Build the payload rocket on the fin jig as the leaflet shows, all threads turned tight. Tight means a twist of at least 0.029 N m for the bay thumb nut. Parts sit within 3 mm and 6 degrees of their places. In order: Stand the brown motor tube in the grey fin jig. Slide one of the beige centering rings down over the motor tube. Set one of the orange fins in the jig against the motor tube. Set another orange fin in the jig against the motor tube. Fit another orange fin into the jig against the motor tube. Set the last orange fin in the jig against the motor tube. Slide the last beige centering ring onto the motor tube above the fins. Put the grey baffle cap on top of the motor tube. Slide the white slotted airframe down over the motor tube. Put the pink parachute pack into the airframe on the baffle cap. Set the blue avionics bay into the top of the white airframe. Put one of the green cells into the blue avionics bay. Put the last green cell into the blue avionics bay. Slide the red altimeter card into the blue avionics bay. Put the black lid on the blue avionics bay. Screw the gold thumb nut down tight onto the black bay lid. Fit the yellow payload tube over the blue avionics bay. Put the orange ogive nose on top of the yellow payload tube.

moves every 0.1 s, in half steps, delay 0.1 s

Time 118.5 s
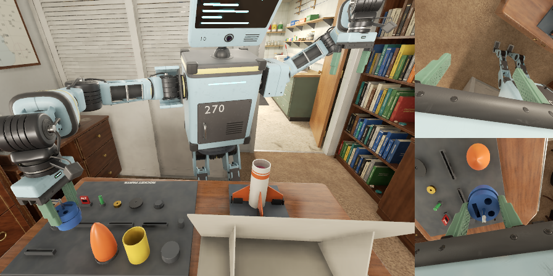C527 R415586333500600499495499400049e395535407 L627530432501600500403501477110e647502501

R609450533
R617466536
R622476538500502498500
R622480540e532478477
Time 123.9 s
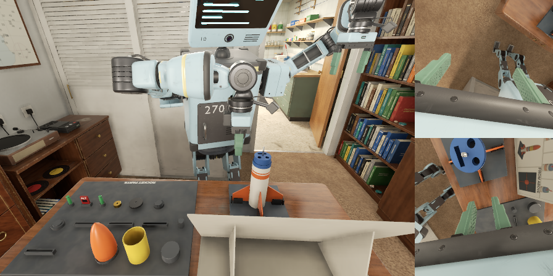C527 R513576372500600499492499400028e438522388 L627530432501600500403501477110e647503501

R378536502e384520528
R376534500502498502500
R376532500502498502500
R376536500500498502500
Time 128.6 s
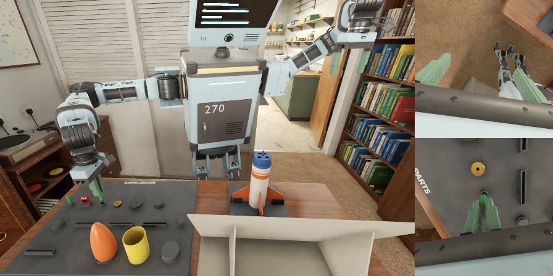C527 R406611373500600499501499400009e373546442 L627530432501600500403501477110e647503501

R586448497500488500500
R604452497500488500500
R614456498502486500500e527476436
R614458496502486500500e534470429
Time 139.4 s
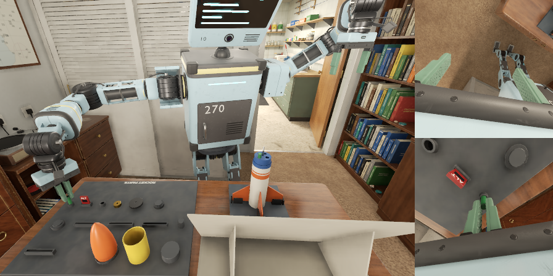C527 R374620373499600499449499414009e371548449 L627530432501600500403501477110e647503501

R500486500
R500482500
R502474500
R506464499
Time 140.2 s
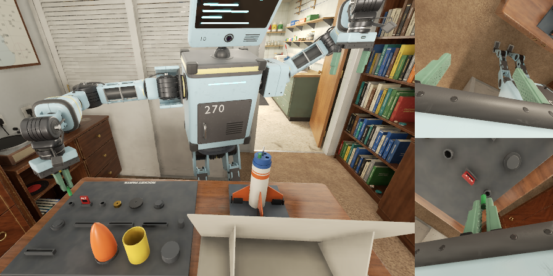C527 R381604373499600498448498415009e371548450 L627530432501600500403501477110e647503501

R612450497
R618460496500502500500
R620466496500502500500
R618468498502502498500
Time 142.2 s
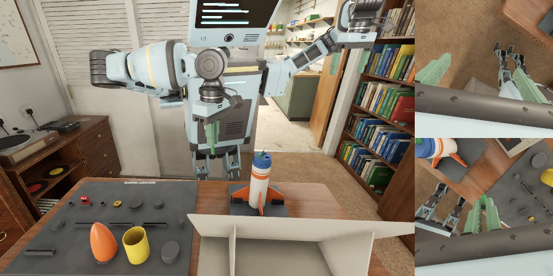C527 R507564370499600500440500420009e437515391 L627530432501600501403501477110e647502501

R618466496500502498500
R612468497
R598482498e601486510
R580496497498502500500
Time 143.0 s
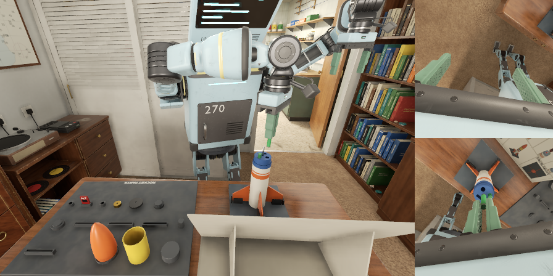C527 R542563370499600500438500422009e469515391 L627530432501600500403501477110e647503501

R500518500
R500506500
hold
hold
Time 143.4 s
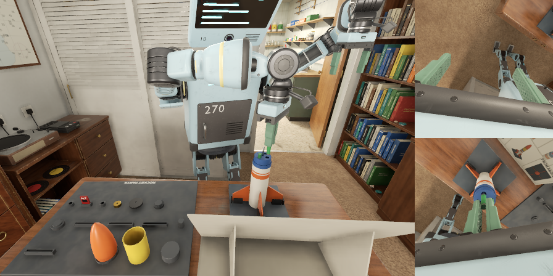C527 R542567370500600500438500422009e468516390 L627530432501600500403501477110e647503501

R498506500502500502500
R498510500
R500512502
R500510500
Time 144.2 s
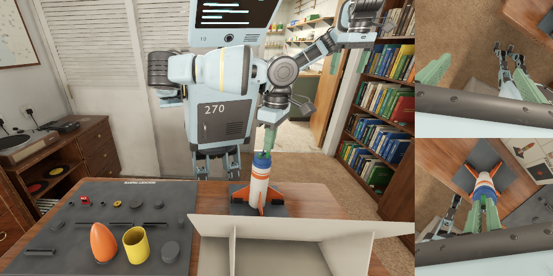C527 R542571370499600501438500421009e468518390 L627530432501600500403501477110e647503501

hold
R500508500
R500518500
R500528500
R500528500
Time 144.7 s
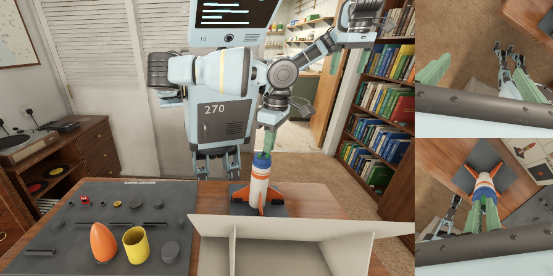C527 R542573370499600501438500422009e468520389 L627530432501600500403501477110e647503501

R500522500
R500514500
R500508500
hold
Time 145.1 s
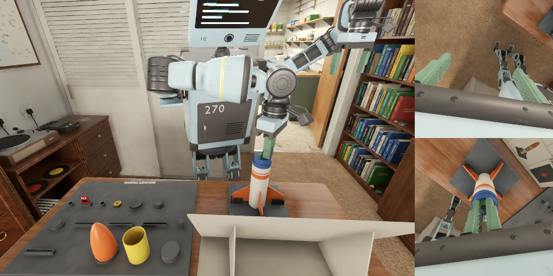C527 R542577370499600501438500422009e468522388 L627530432501600500403501477110e647503501

hold
R500502500500500502510
R500502500500500502509
R500500500500500500500
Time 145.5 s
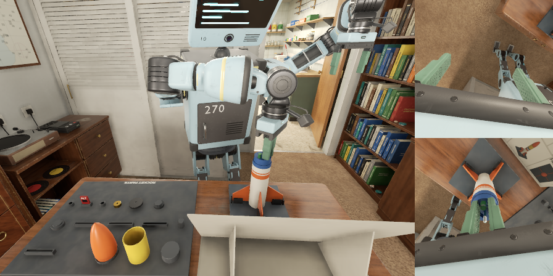C527 R542578370498600501438499422018e469522389 L627530432501600501403501477110e647503501

hold
hold
R500500500
hold
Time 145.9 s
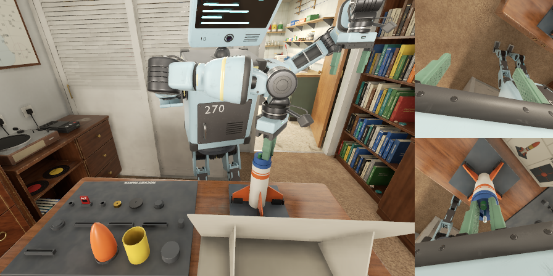C527 R542577370498600501438500422018e468522389 L627530432501600500403501477110e647503501

hold
hold
hold
R500484500
R500466500
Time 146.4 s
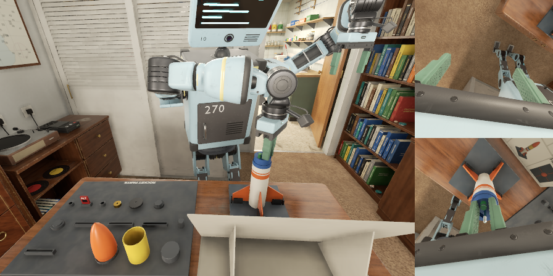C527 R542577370498600501438500422018e468521389 L627530432501600500403501477110e647503501

R496448500500502500500
R488440501500504500526
R468450501500508500500
R442472501500512500500
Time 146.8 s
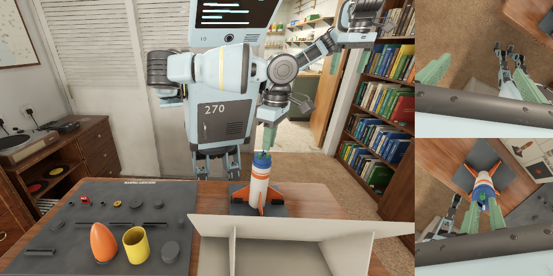C527 R541568370498600501437500422018e468517390 L627530432501600500403501477110e647503501

R414500501500514500500
R394518501500514500500
R384528502500516500500e384506504
R380532504500518500500e383508512
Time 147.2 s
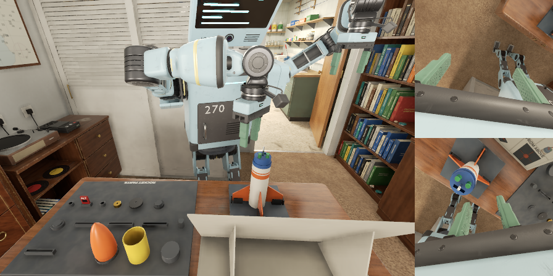C527 R521567370499600500429499430044e444516389 L627530432500600500403501477110e647503501

R382530504500518500500e385514520
R380534504502518500500e392524523
R382530502502520500500e392522533
R380536502500522502500
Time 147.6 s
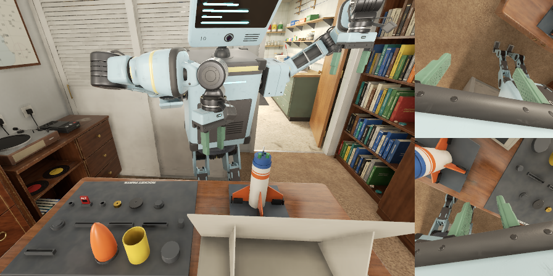C527 R495574371500600501420500440044e419520395 L627530432501600500403501477110e647503501

R382530502500520500500
R382530504500520500500
R380532504500522502500
R382532502500522502500e419532565
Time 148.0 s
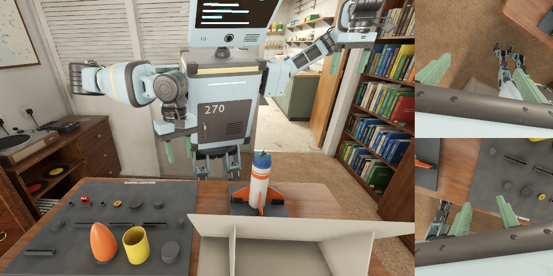C527 R473580371500600501412500452044e402526403 L627530432501600500403501477110e647503501

R384532502500522500500e426532571
R382532504500522500500
R382532504500520502500
R382532502500520502500
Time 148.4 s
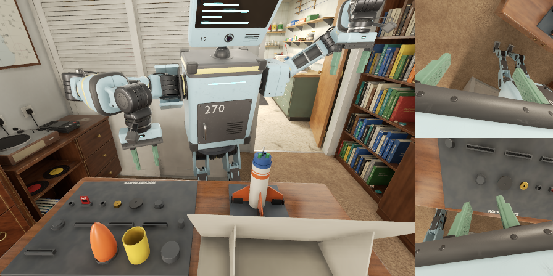C527 R444588372500600501405500469044e383536422 L627530432501600500403501477110e647503501

R380532502500520500500
R380530502500520500500
R382530502498518502500
R384532502498518502500
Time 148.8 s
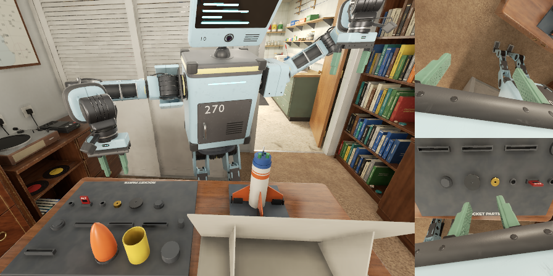C527 R418594372501600501401501484044e374544438 L627530432501600500403501477110e647503501

R386538504500516502500
R390546503500516500500
R414556503500514500500
R442564501498512502500
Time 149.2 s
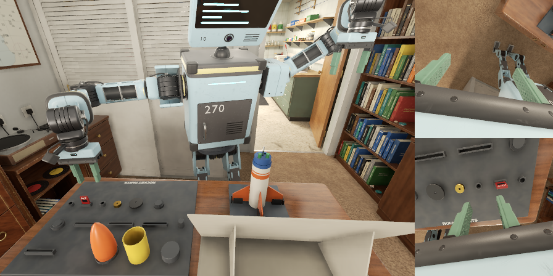C527 R394604373501600500400501496044e371547447 L627530432501600500403501477110e647503501

R472554500498508502500
R492538499
R500520500
hold
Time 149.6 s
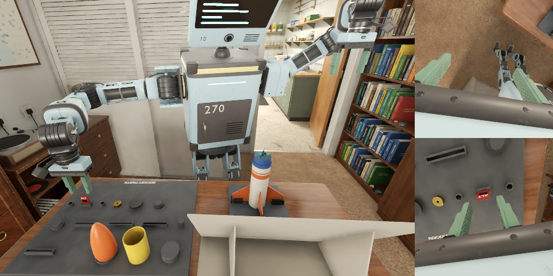C527 R389614373500600500400500500044e371548448 L627530432501600500403501477110e647503501

hold
hold
R500514498
R500528498
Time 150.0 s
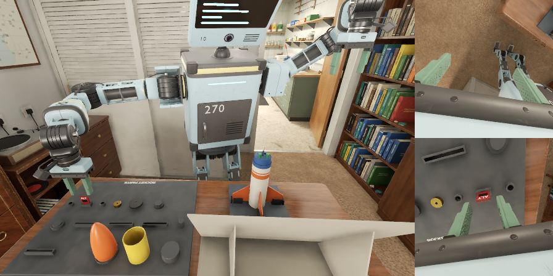C527 R389615373500600500400500501044e371548448 L627530432501600500403501477110e647503501

R500530500
R502520500
R502510500
hold
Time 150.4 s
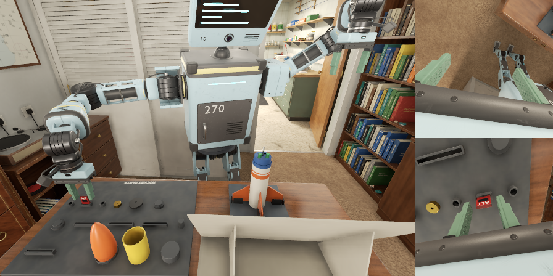C527 R389620373500600500400500500044e372548446 L627530432501600500403501477110e647503501

hold
R500500500500502500476
hold
hold
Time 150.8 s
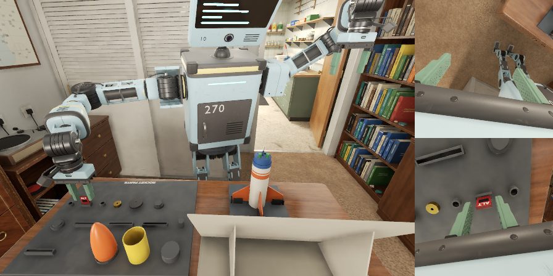C527 R389620373500600500400500501033e372548446 L627530432501600500403501477110e647503501

hold
hold
R500500500500498500492
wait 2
R500496500
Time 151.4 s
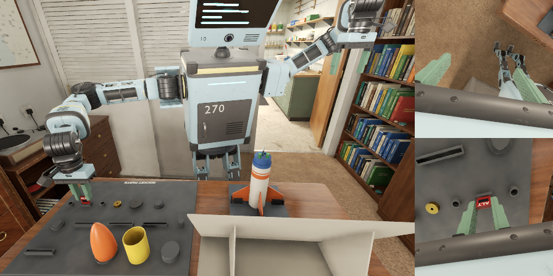C527 R389620373500600500400500501025e372548446 L627530432501600500403501477110e647503501

R500492500
R500486500
R500482500
R502472500
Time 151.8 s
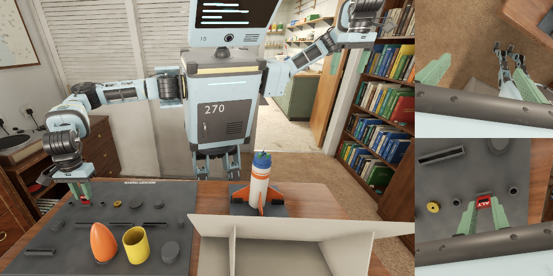C527 R389618373500600500400500501025e371548447 L627530432501600500403501477110e647503501

R506462499498502500500
R522442500
R544424500496500502500
R574422500496500502500
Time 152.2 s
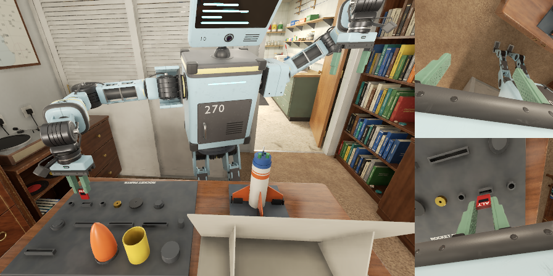C527 R392608373500600498400500501025e371547448 L627530432501600500403501477110e647503501

R597432502496500500500
R613446503496500500500
R619456502496500500500
R623462502496502500500
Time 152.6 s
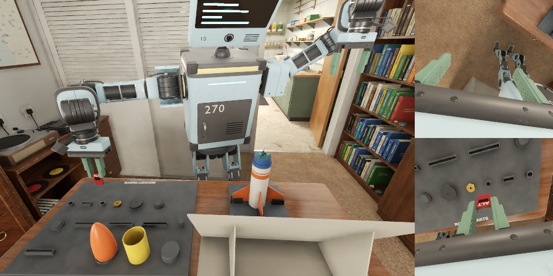C527 R413594374498600494400498501025e374544440 L627530432501600501403501477110e647503501

R623464502496502500500e530470427
R623466504496500502500
R623464504494500502500
R623466504496500500500
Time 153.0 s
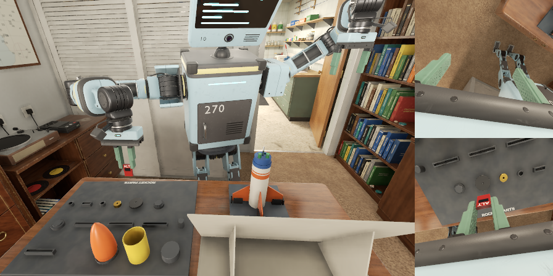C527 R440586374496599491400496502025e382537423 L627530432501600501403501477110e647503501

R621466502496502500500e567456418
R625466502494502501500e579450419
R623466502494500501500
R623466504496500500500
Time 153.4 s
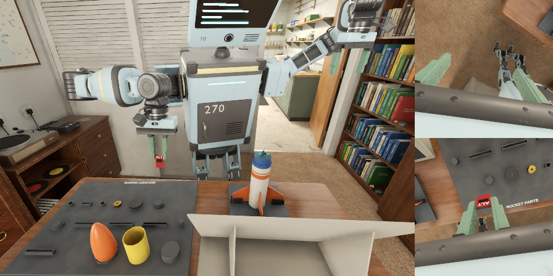C527 R466578375495599487400495503025e399528405 L627530432501600500403501477110e647502501

R621464502494500501500
R623464502494502501500e610456449
R623464504494502501500e617456458
R623464504494500502500e620460468
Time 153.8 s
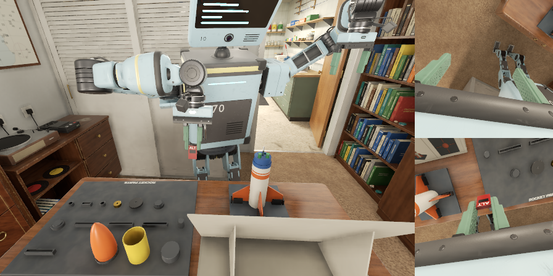C527 R493571375493598483400494504025e423518394 L627529432501600500403501477110e647502501

R623468504e622468476
R623464502496500500500
R621466502494500501500
R613470503494500501500
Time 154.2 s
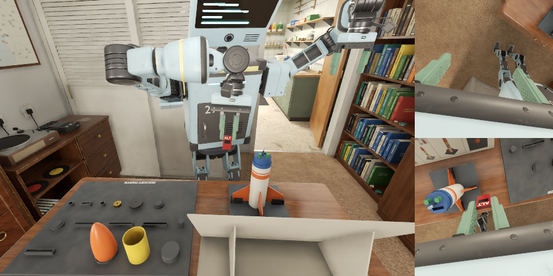C527 R519563376492598480400493505025e450512391 L627530432501600501403501477110e647503501

R601480504496500500500
R574500502
R546522500496500500500
R520536498
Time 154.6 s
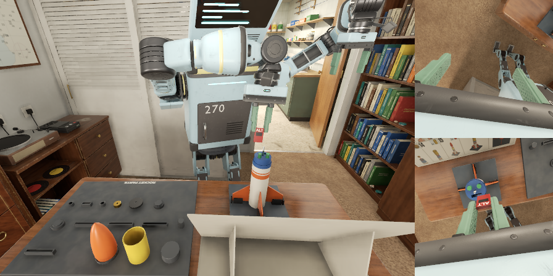C527 R538561377491597478400492505025e467512392 L627530432501600500403501477110e647503501

R506536499
R500520500
hold
hold
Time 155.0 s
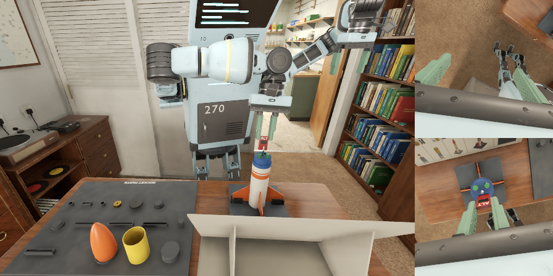C527 R540566377491597476400492505025e468514391 L627530432501600500403501477110e647503501

R500510502
R500516502500502500500
R500516500
R500510500
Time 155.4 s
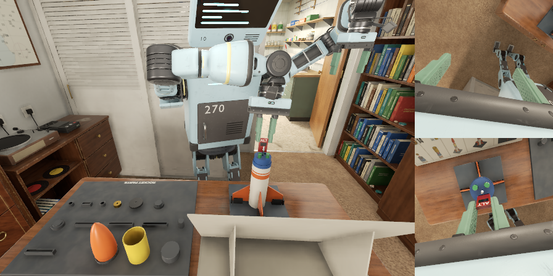C527 R540569377491597476401492506025e468515391 L627530432501600500403501477110e647503501

R500506500
R500504502
R502504504
R504504504502500498500
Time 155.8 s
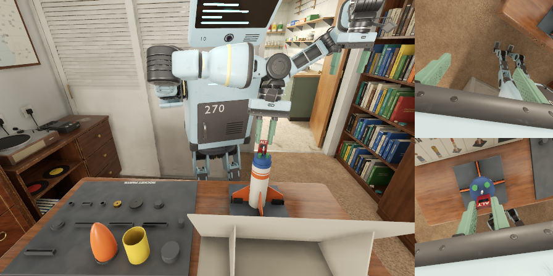C527 R540570377491597476401492506025e468515391 L627530432501600500403501477110e647503501

R502502498513500493500
R497504492525502490500
R495508488533502487500
R495512488531502487500
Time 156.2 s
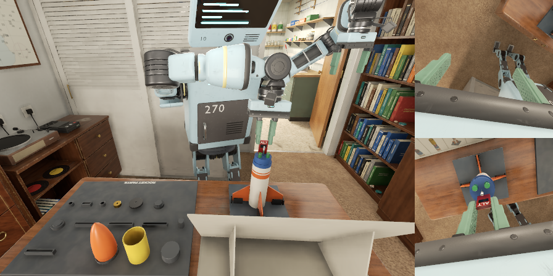C527 R540570377495599488400496506025e466518390 L627530433501600500403501477110e647503501

R497506492519502492500
hold
R500498502
hold
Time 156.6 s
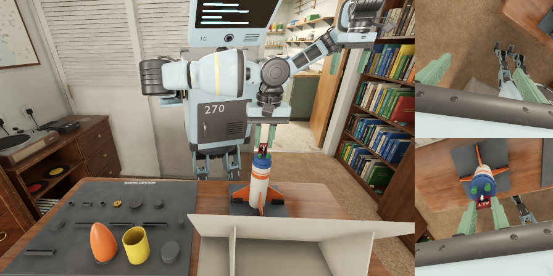C527 R540571375500600500400500507025e464522388 L627530432501600500403501477110e647503501

hold
R500516498
R500530500
R500532500
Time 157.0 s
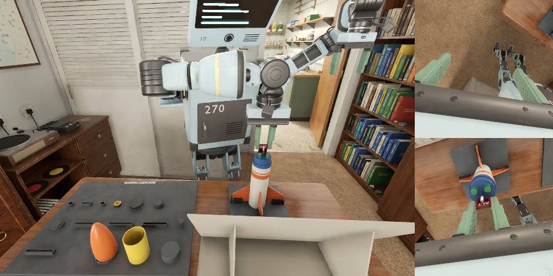C527 R540575375500600500400500507025e463524387 L627530432501600500403501477110e647503501

R500522500
R500512500
hold
hold
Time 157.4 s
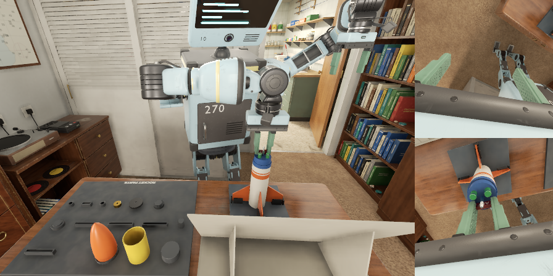C527 R540577375500600500400500507025e463525387 L627530432501600500403501477110e647503501

hold
hold
hold
R500504500
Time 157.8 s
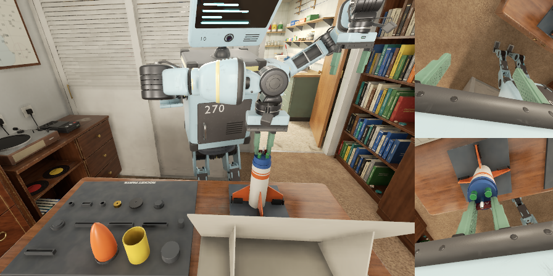C527 R540578375500600500400500507025e463525387 L627530432501600500403501477110e647503501

hold
hold
hold
R500504498500500500511
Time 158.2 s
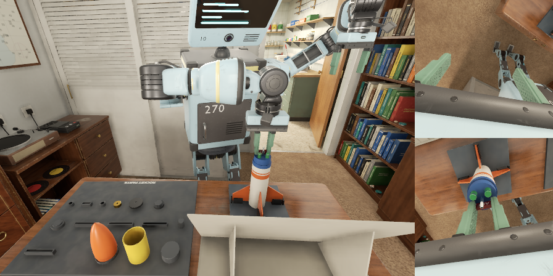C527 R539578375500600500400500507025e463525387 L627530432501600500403501477110e647503501

hold
hold
hold
hold
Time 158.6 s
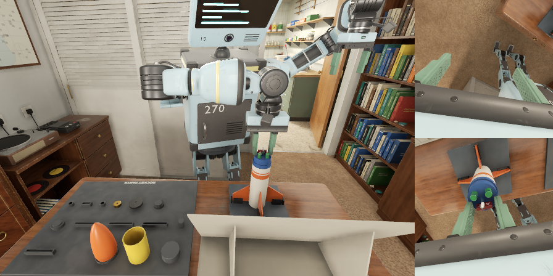C527 R540578375500600500400500507036e463526387 L627530432501600500403501477110e647503501

hold
R500486500
R498468500500498500500
R494444501500490500500
R484436499500482500530
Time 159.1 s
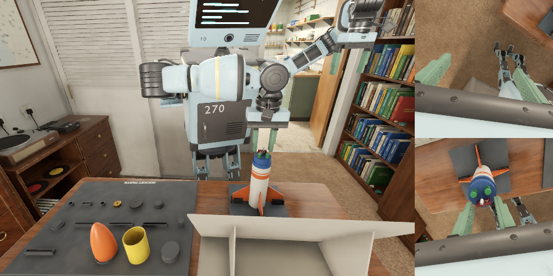C527 R539572375500600500400500504036e463523387 L627530432501600500403501477110e647503501

R460448497500476500500
R434472498500470500500
R409504498500468500500e411504497
R393526497500466500500e394516499
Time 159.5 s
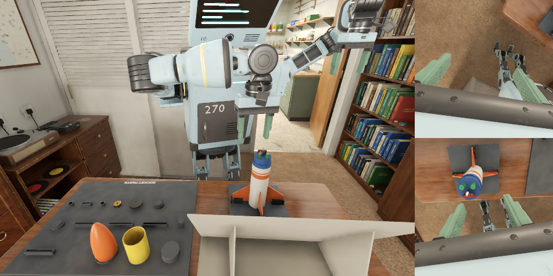C527 R526565375500600500401500483066e450520387 L627530432500600500403501477110e647503501

R387540497500464500500e388528505
R387548497502462500500e391536511
R389544497500460500500
R387552497500460502500
